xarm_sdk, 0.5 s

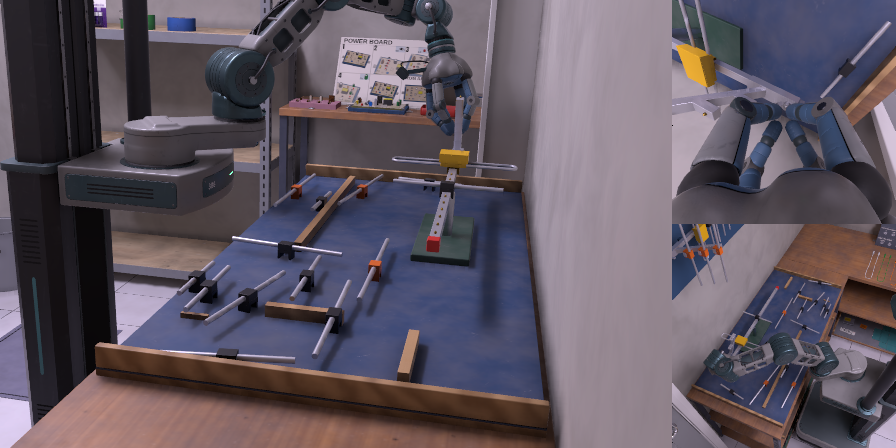R 631 271 174, 27 -32 -91, 48 86 -16, 14, tips 0 -17 157, 17 0 157, 0 16 157, -17 0 157. Base. Camera 696 -1388 445, -18 94 -29, 98 20 3
arm.set_servo_cartesian([631.1, 271.0, 174.3, -169.9, 22.7, 154.8])
arm.set_gripper_position(77)
arm.move_thumb(0.0, -17.2, 157.3)
arm.move_index(17.0, 0.0, 157.0)
arm.move_middle(0.0, 16.2, 157.3)
arm.move_ring(-16.8, 0.0, 157.0)
base.move(0.0, 0.0, 0.0)

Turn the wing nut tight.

arm.set_servo_cartesian([633.5, 267.0, 164.7, -157.1, 9.5, 197.9])
arm.set_gripper_position(59)
arm.move_thumb(0.0, -15.7, 156.9)
arm.move_index(16.4, 0.0, 156.8)
arm.move_middle(0.0, 14.7, 156.8)
arm.move_ring(-15.0, 0.0, 156.8)
